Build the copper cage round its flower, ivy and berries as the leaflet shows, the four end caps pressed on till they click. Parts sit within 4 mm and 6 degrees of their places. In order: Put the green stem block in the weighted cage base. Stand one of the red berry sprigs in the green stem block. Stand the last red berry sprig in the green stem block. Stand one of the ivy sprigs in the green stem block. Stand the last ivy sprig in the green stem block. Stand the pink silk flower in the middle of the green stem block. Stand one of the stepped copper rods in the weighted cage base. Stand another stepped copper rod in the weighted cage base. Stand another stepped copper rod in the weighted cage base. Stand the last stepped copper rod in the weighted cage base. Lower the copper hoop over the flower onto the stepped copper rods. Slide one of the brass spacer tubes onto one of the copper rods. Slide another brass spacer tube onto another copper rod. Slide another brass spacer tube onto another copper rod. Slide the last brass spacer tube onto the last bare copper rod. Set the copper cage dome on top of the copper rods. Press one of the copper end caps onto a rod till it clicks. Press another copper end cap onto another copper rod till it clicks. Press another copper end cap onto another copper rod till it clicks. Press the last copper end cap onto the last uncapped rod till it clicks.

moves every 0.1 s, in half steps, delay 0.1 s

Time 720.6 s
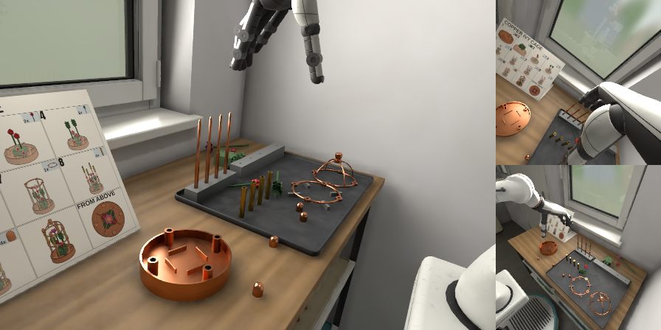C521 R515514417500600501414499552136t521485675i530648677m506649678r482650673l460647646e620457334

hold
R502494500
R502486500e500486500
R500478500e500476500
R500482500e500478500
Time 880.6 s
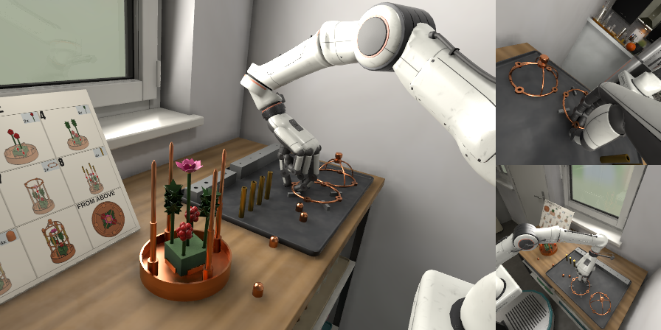C521 R543595474500600501585500448012t521548677i534581679m509582678r486557594l470556584e559498401

Rt501509497i499495498m500496498r500500499l501500499
Rt502519494i498491497m500494497r500500496l501500496
Rt503527491i498488496m499491495
Rm499490495r500500496l501501496
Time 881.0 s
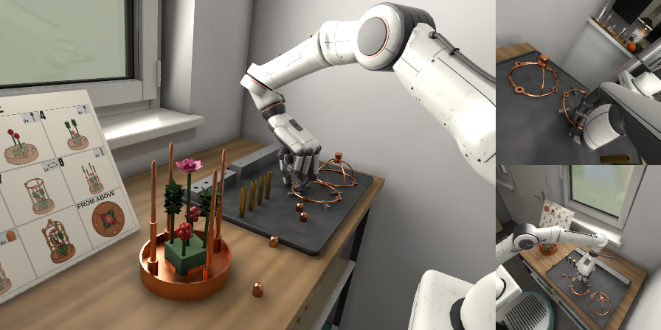C521 R543595474500600501585500448009t521549676i534580678m509580678r486557591l470556582e559498401

Ri497487495m499489494r500500496l501501496
Rr500501496
Rm499489495r500501496l500501497
Rr500501496l500501497
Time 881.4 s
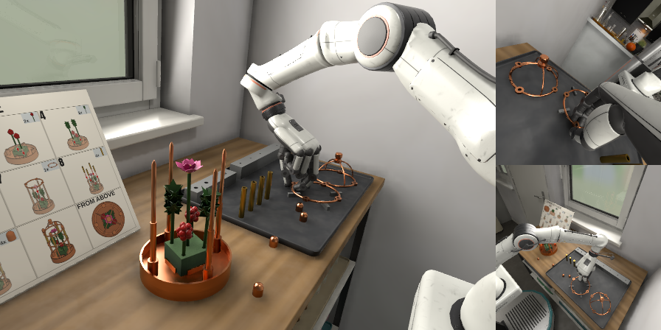C521 R543595474500600501585500448008t521550676i534580678m509580677r486557586l470557577e559498401

hold
Rr500501496l500501497
hold
R502494498
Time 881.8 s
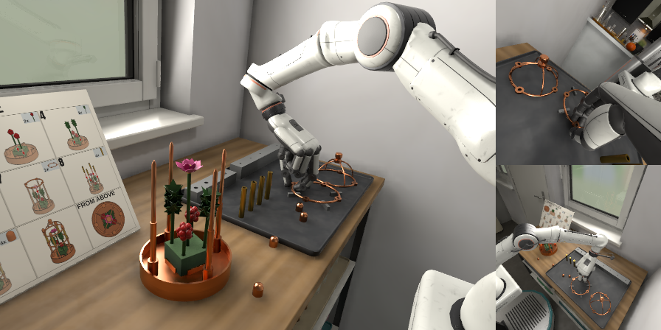C521 R543595474500600501585500448008t521550676i534580678m509580678r486558582l470558574e559498401

R500482498500500498500r499502499l500501499
R500468498497500496500
R500460498497500496500
R502460498t503522493i498488496m500491496r500502499
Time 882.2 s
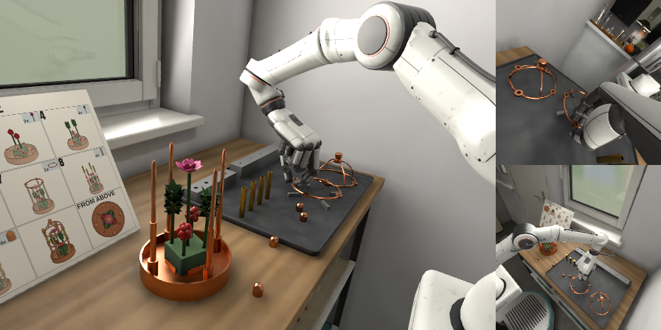C521 R543590474501600500585499448008t521550676i534580678m509580678r486560580l469559573e559497400

R502474498t504525491i497486495m499490495
Rm499490495
hold
hold
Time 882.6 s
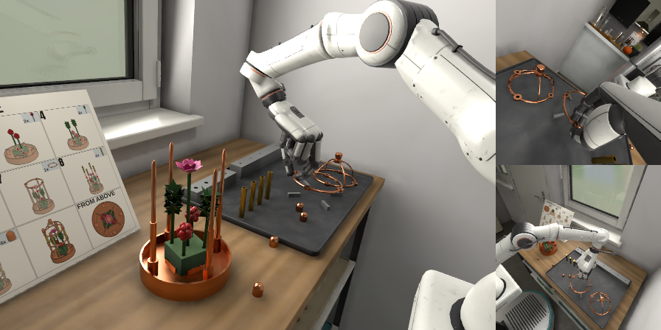C521 R543586474502600499585498448008t521551676i534581679m509580678r486561579l469559572e559496400

R487484484500494498500
R473470466500488498500
R457456446500480498500
R450448435497476496500
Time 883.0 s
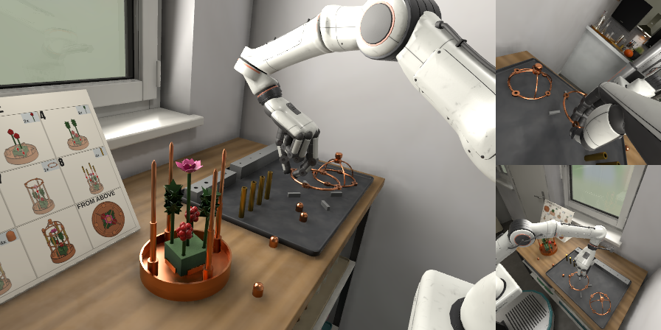C521 R539583469503600499588497453008t521551676i533581679m509580678r486561579l469559572e558493397

R443444428497472496500
R442446424497472496500
R444446422497472496500
R446448423497474496500
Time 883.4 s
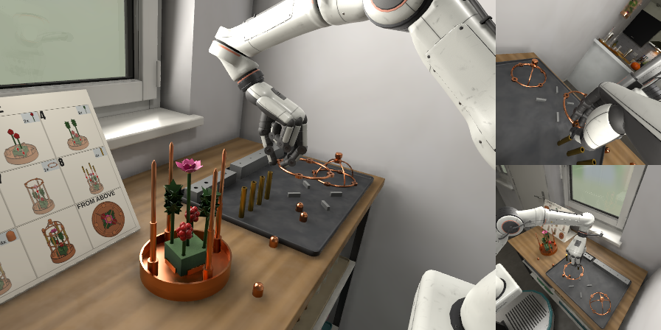C521 R527571454505600499596495473008t521551676i533581679m509580678r486561579l469559572e554482385

R446450421500474498500
R445452419498472498500
R447452419498472498500
R448454421500472498500
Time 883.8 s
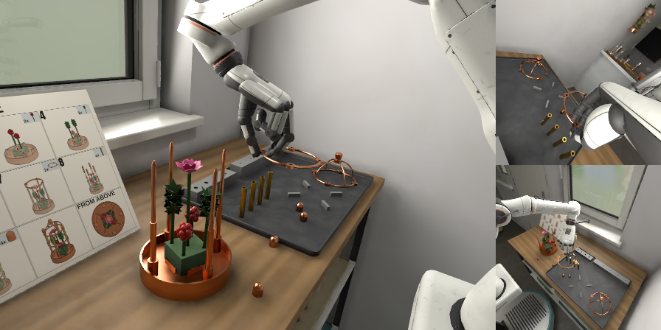C521 R514561438506600500600494493008t521551676i533581679m509580678r486561579l469559572e553474371

R447454419500474498500
R449454417498474498500
R449454417498472498500
R451456416500472500500
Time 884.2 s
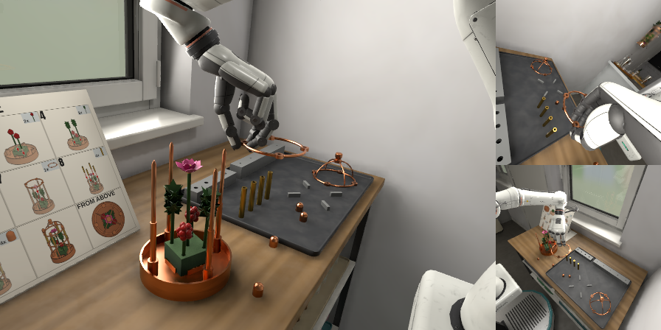C521 R502551420507600502599493514008t521551676i533581679m509580678r486561579l469559572e552468360

R451458414500472500500
R453460414500472500500
R450462412500472500500
R453466414500472500500
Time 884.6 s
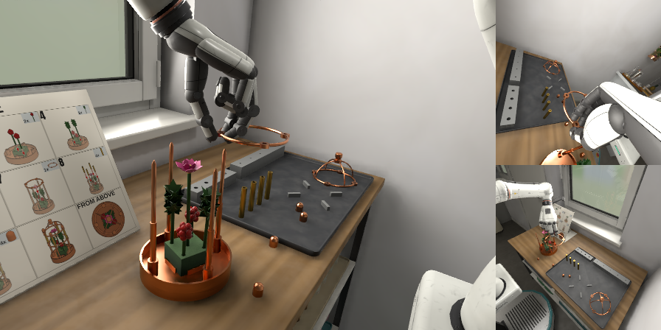C521 R491542402507600504593492535008t521551676i533581679m509580678r486561579l469559572e553465349

R452470410500472500500
R452476408500472502500t503523492
R452484410500472502500
R457490413500472502500
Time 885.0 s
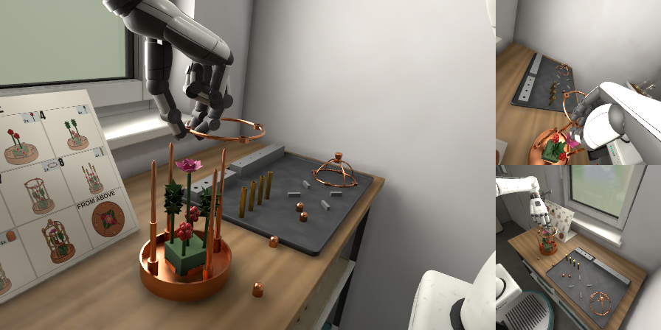C521 R479537383505600506584492554008t521551676i533581679m509580678r486561579l469559572e552464341

R465502428500476502500
R474512447498482502500
R486522472
R496526488498496502500
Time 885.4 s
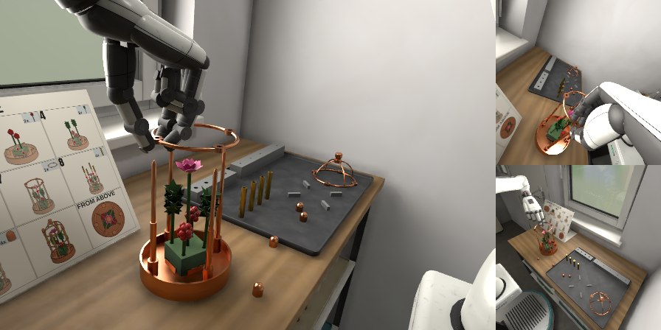C521 R471538369504600508574492567008t521551676i533581679m509580678r486561579l469559572e550465334

R502518498
hold
hold
hold
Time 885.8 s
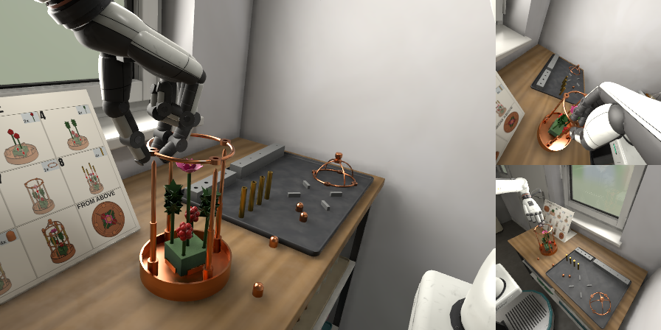C521 R470542368503600507573493567008t521551676i533581679m509580678r486561579l469559572e549465334

hold
hold
R505498503
hold
R505498503
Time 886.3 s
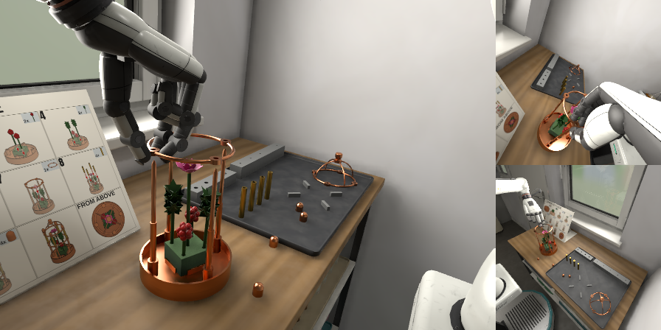C521 R471542368503600507574493567008t521551676i533581679m509580678r486561579l469559572e549465334

hold
hold
hold
R504504499502498498500
R504512497504498497500
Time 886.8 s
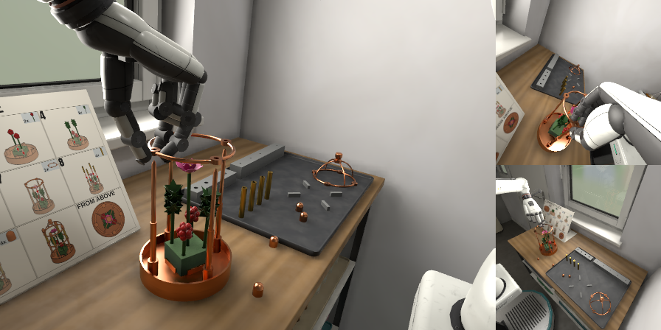C521 R471542369503600507574493567008t521551676i533581679m509580678r486561579l469559572e549465334

R504516497
R504514499
R504516501
R502520502502500498500
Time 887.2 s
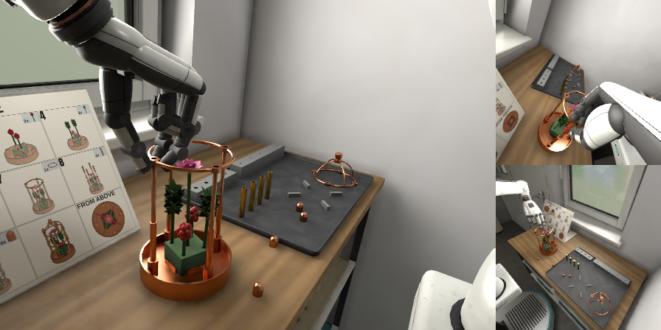C521 R471546368504600509573491568008t521551676i533581679m509580678r486561579l469559572e549466333

R502528502
R502536500504500497500
R502540500505500495500
R502538500505500495500
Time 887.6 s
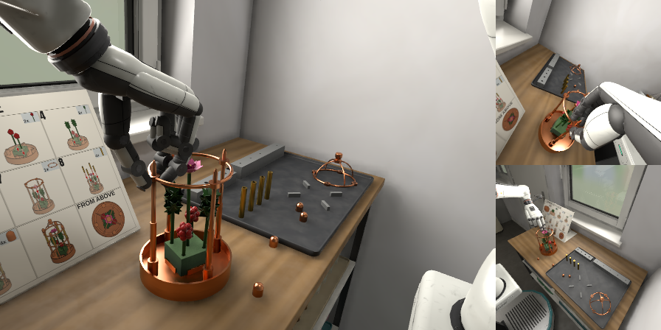C521 R471553368506599511573488568008t521551676i533581679m509580678r486561579l469559572e546467333

R502534500
R504528499
R504524499500500500500
R502520502
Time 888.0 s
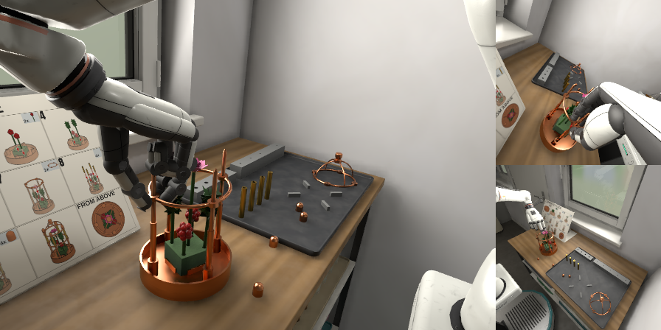C521 R471560368508599512572486567008t521551676i533581679m509580678r486561579l469559572e543470333

R502510500
hold
R504496501
hold
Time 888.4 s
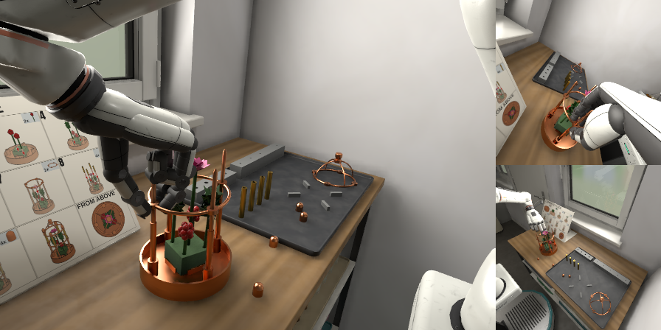C521 R470563368508599512572485567008t521551676i533581679m509580678r486561579l469559572e542470333

hold
hold
R502498500t502518494i498488496m500493497
Rt501506498i499496499m500497499
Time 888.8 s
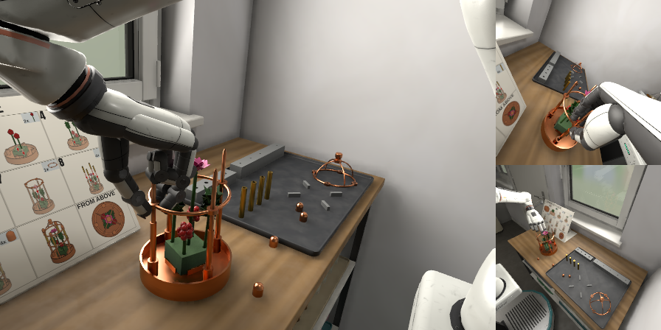C521 R471563368508599512572486567008t521551676i533581679m509580678r486561579l469559572e542470333

R502498498t500499500i500501500m500501500
R502494498t500499500i500501500
R502480500t500498500i500501499m500501499
R500460500t500498500i500501499m500501499
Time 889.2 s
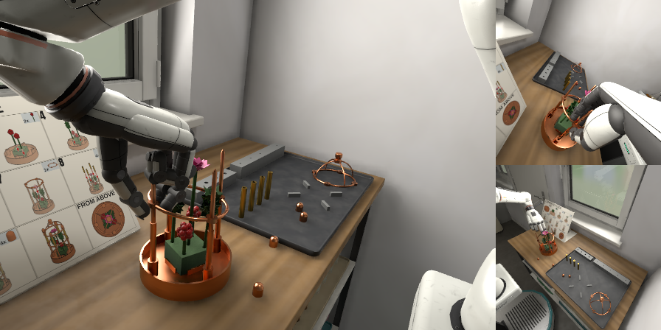C521 R470562368508599512572485567012t521549676i534583679m509583679r486561579l469559572e541471333

R500440500t500497500i499502499m500502499
R502428502t500499500
R504426501i500503500m500503500r500500504l500499502
R502428502t501500500r500499506l501497507
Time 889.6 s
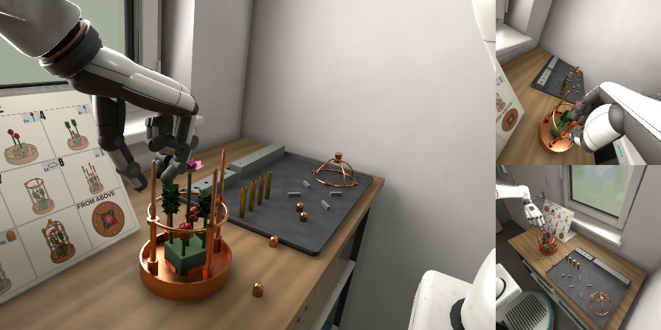C521 R470549368508599512572486568017t520547676i533585678m509585678r486561580l469559572e544468333

R503444504i501501500r500495507l500498505
R505462505r500497508l501498508
R505482503i500499500r499500505l501499506
R504494501r500501505l501499505
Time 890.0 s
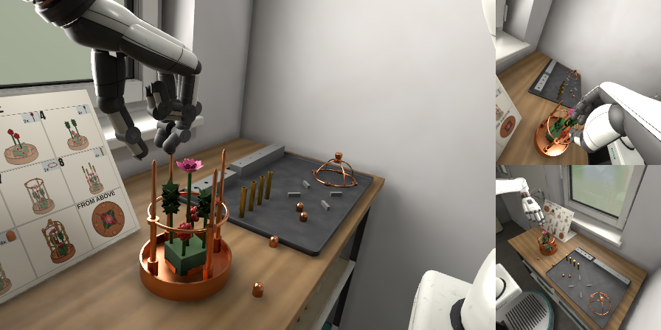C521 R470539368508599512572486567018t521547676i534587678m509586678r486557589l469556581e547467333

Rr500500503
hold
Ri500501500r500499501l500500501
Rt500493502i500509502m499495497
Rt499475504i497530504m498480479
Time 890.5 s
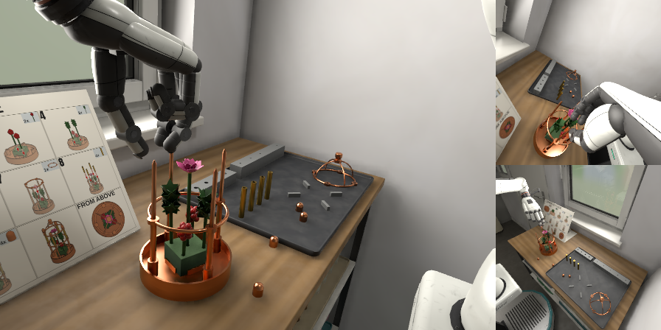C521 R470539368508599512572485567018t521547676i534586678m509586678r486558593l470556584e547467333

Rt500454502i497547502m499475454
Rt501449498i493546497m501485442
Rt501463496i493532494m502498454
Rt500481496i491515495m501501476
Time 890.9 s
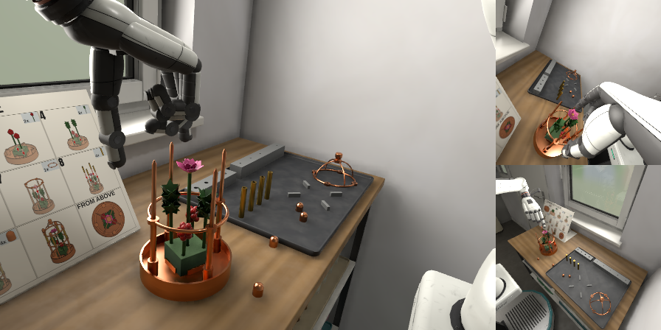C521 R470539368508599512572485567072t521503679i530633681m508561630r486557593l469556585e546467333

Ri495506498m500500491
Rm500499497
hold
hold
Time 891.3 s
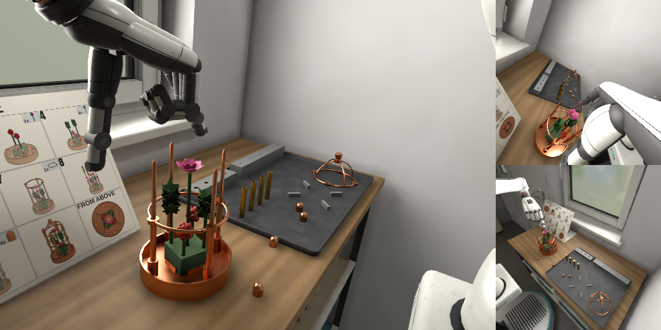C521 R470539368508599512572485567099t521484675i522649676m509562606r486557593l469556585e546467333

hold
R511494523500504502500t500505501i499488502
R519492548501510506500t500511502i499483502
R529488574501516510500t500515501i500484501
R537488587504518514500t500513500i500489500
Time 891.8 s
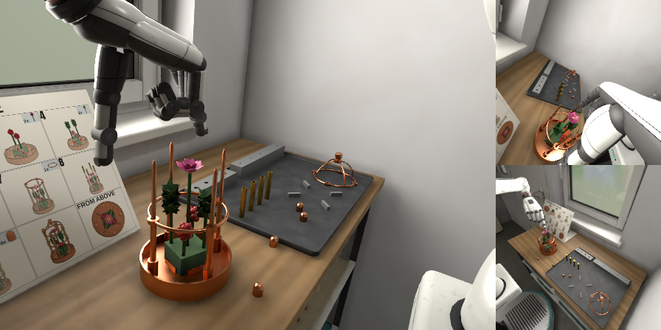C521 R472538373507599513575486565088t521490676i521637678m509562605r486557593l469556585e548466334

R543490595504520514500t500510500i500489500
R545498598506522513500t500510500i500489500
R547512596506520511500t500512500i500489500
R550526590506520511500t500510500i500489500
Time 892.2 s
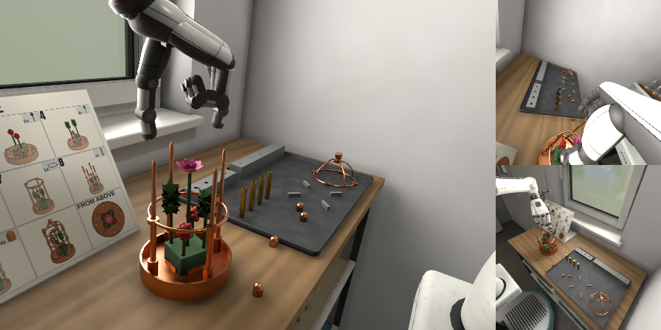C521 R480537393499599515585493553065t521505677i521621678m509562605r486557593l469556585e555462341

R552540579505520509500t500510500i500488500
R553550571507518507500t500510500i500488500
R554562565507516505500t500510500i500494500
R553568559507516505500t500510500i500494500
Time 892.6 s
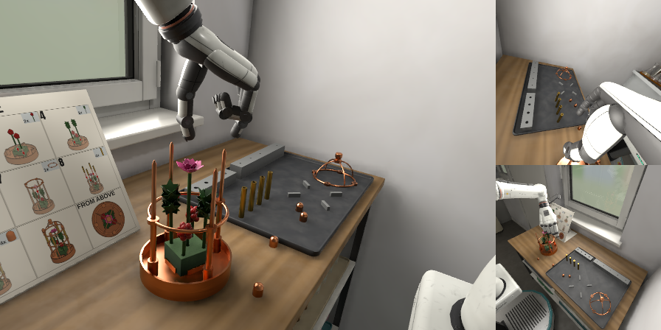C521 R491546410495598519592497540044t521519677i521607678m509562605r486557593l469556585e560460346

R552572553507516505500t500510500i500496500
R550576549505514503500t500502499i500494499
R545578544505512503500t501514497i502482496m500500497r500500497l501500497
R538574535505510503500t500503500i500499500m500500501r500500501l501500500
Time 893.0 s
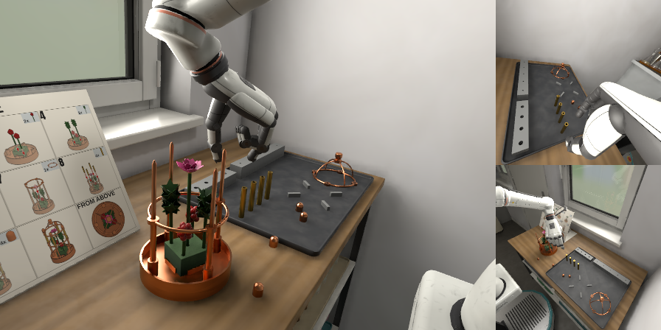C521 R502562423494597523596499529030t522530677i522601678m509562605r486557593l469556585e560461351

R525562520t500509499i500493499m500500499r500500499l501500499
R514546510502502500500t499496502i498509502m500500502r500500502l500500502
R506524501i499505501l500500501
Rt500496501
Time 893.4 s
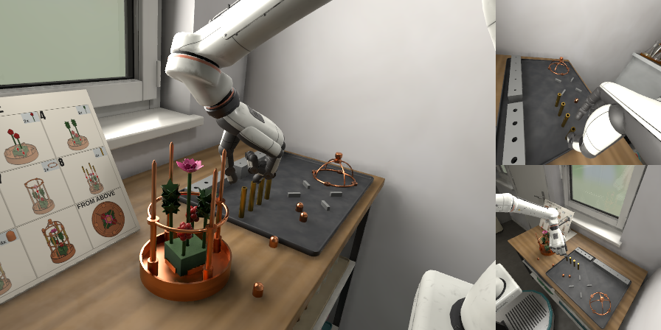C521 R507575428494596526597500524019t522537676i522594677m509562604r486557593l470556584e557464355

hold
hold
hold
hold
R500498500
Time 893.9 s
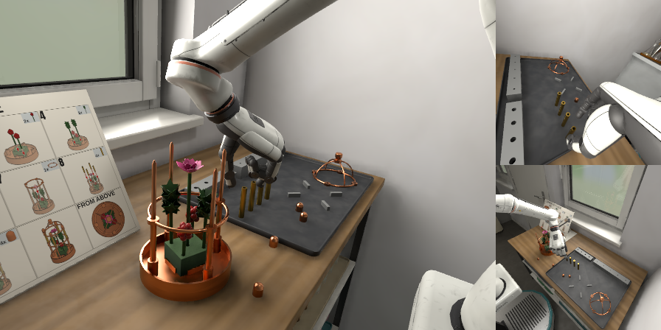C521 R508577428494596526597500524026t521533677i521599678m509562606r486557594l470555585e557464355

R500498498
hold
hold
hold
R502508500500502502500t500507500i500494500
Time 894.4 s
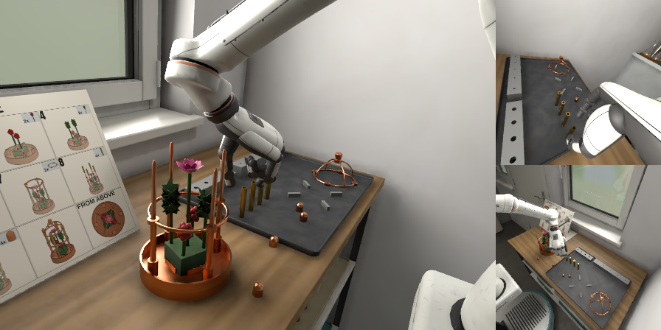C521 R507577428494596526597500524026t521533677i521599678m509562606r486557594l470555585e557464355

R502518500
R502524500t500506500i500494500
R502522500t500501499
R502520500t500505499i500494499m500500498r500500498l500500498
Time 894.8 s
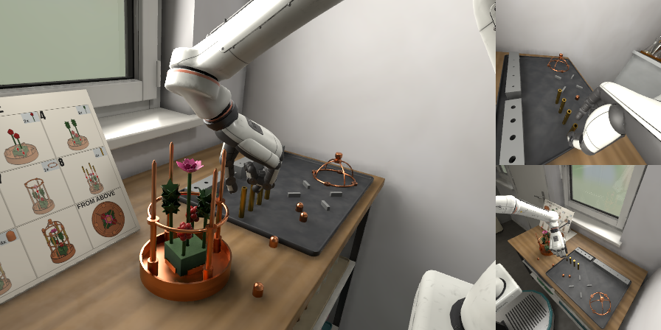C521 R507581428493596526597500523016t522540677i522594678m509562605r486557594l470555585e556465356

R502516500t500502500i500497500m499500500r499500500l501500500
R502508500t500501500i500497499
Rt500503500i500495499m500500497r500501497l500501498
Rt499500500i499500500m500500501r500500501l500500501
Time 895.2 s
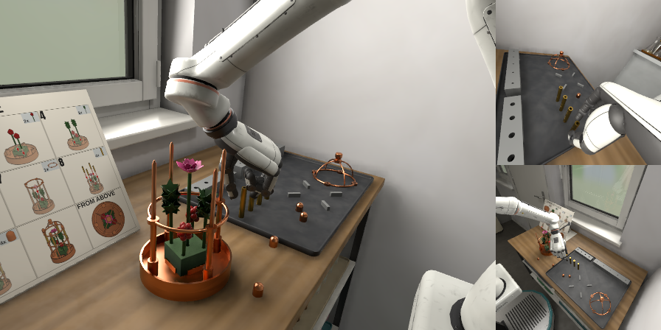C521 R507584428493596526597500523012t522542676i522590678m508561605r485557593l470555585e554466357

Rl500500501
Rt500501501i501500501
R502500500t500504500i501495500m499501501
Rt500505500i501494500
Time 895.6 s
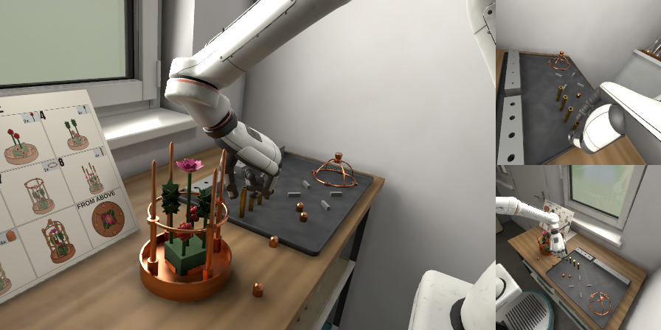C521 R507584428493596526597500523010t521543677i522589678m509561605r486557594l470556585e554466357

Rt500506500i501494500
Ri501495500
Rt500504500i501495500
Rt500505500i500494500
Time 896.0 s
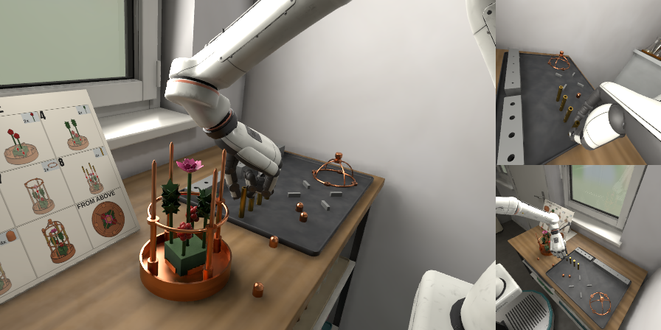C521 R507584428493596526597500523001t521549677i524582679m508562606r486557594l470556585e554466357

Rt500503499i499497499m501500499r500500499
R502496500t501509497i500492497m501500496r500500497l501500497
R502484500t502514495i502487494m501499495r500500496l501500496
R502468500t501515495i502486495m500500495r500500496
